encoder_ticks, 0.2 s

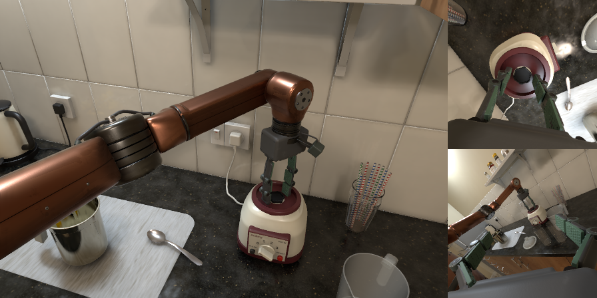R joints 14 41 -7 113 -67 55 -35, 475 -97 340, 26 96 -7, 89 -27 -36, 138. L joints 61 55 -32 43 -117 98 86, 667 502 172, 0 0 -100, -100 -6 0, 53. Torso joints 538. Camera 280 39 672, 38 75 -53, 89 -45 1
2202,2511,1972,3334,1283,2678,1645,138,2737,2678,1685,2533,720,3167,3025,53,538

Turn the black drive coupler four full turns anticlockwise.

2203,2512,1972,3334,1283,2678,1645,138,2742,2682,1667,2532,735,3161,2618,53,538
